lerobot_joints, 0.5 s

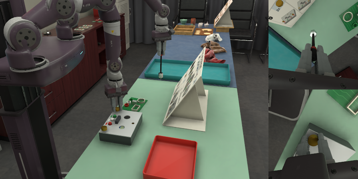R joints -42 60 13 107 24 1 -104, 308 36 867, -1 0 -100, 85 52 -1, 23. L joints 21 39 22 76 0 43 96, 496 359 1037, 0 0 -100, -89 -45 0, 13. Torso joints 846. Base. Camera 558 -917 1451, -15 88 -45, 99 15 -3
{"right_j1.pos": -42.0, "right_j2.pos": 59.9, "right_j3.pos": 13.1, "right_j4.pos": 106.9, "right_j5.pos": 24.2, "right_j6.pos": 0.5, "right_j7.pos": -103.8, "right_grip.pos": 24, "left_j1.pos": 21.2, "left_j2.pos": 39.0, "left_j3.pos": 22.5, "left_j4.pos": 75.8, "left_j5.pos": 0.1, "left_j6.pos": 42.6, "left_j7.pos": 95.5, "left_grip.pos": 14, "t1.pos": 845.8, "forward.pos": 0.0, "left.pos": 0.0, "turn_left.pos": 0.0}

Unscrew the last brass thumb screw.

{"right_j1.pos": -42.0, "right_j2.pos": 56.0, "right_j3.pos": 19.4, "right_j4.pos": 103.8, "right_j5.pos": 1.3, "right_j6.pos": 1.8, "right_j7.pos": -147.8, "right_grip.pos": 0, "left_j1.pos": 21.1, "left_j2.pos": 39.6, "left_j3.pos": 19.8, "left_j4.pos": 77.9, "left_j5.pos": 0.1, "left_j6.pos": 42.5, "left_j7.pos": 95.6, "left_grip.pos": 0, "t1.pos": 842.4, "forward.pos": 0.2, "left.pos": -0.1, "turn_left.pos": 0.0}
